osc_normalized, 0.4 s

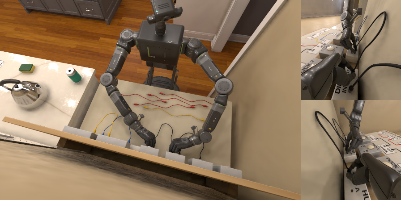R 688 86 44, 70 30 -65, 0 91 42, 0, tips 17 39 123, 16 59 125, 6 44 64, -10 41 57, -21 41 52. L 688 224 45, 70 -32 -64, 2 90 -43, 0, tips 17 -38 123, 16 -59 126, 7 -44 63, -10 -41 57, -22 -41 51. Base. Camera 783 147 1013, -39 -13 -91, -24 97 -4

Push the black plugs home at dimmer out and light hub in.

[-0.027, 0.013, 0.007, 0.000, 0.000, 0.000, 1.00, 0.000, 0.000, 0.000, 0.000, 0.000, 0.000, 0.000, 0.007, -0.004, 0.000, 0.000, 0.000, -0.002, 0.006, -0.005, -0.026, -0.019, 0.005, 0.000, 0.000, 0.000, 1.00, -0.002, -0.005, -0.001, 0.000, 0.000, 0.000, 0.000, 0.000, 0.000, 0.002, -0.011, -0.005, -0.003, -0.007, -0.005, 0.000, 0.000, 0.000]
